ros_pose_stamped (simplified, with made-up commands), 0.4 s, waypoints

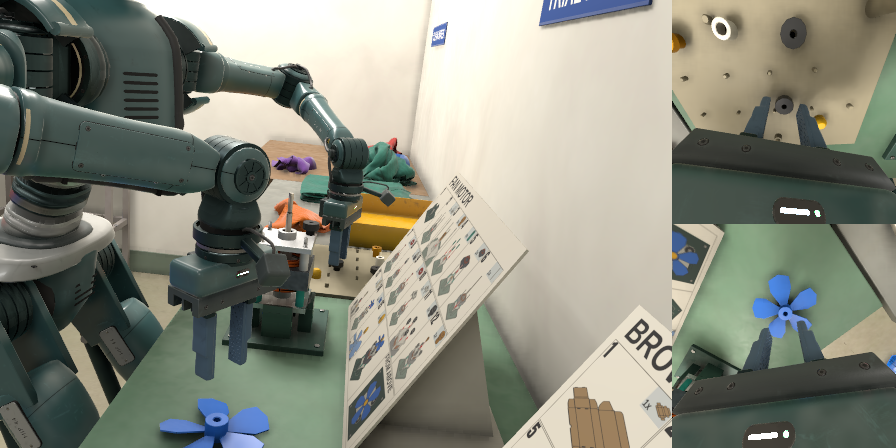R 346 -305 97, 1 1 -100, -48 -88 -1, 36. L 395 268 39, 0 0 -100, -19 -98 0, 38. Base. Camera 520 -864 421, -12 96 -27, 98 15 11
right_pose: {position: {x: 0.3457, y: -0.3052, z: 0.0966}, orientation: {x: -0.969, y: 0.247, z: -0.003, w: 0.006}}
right_gripper: {position: 0.0363}
left_pose: {position: {x: 0.3954, y: 0.2682, z: 0.0387}, orientation: {x: -0.996, y: 0.093, z: 0.000, w: 0.002}}
left_gripper: {position: 0.0376}
base: {forward: 0.0000, left: 0.0000, turn_left: 0.000}

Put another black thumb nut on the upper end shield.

right_pose: {position: {x: 0.3454, y: -0.3052, z: 0.0969}, orientation: {x: -0.969, y: 0.247, z: -0.003, w: 0.006}}
left_pose: {position: {x: 0.3958, y: 0.2679, z: 0.0300}, orientation: {x: -0.996, y: 0.093, z: -0.001, w: 0.001}}
base: {forward: -0.0002, left: -0.0001, turn_left: 0.000}
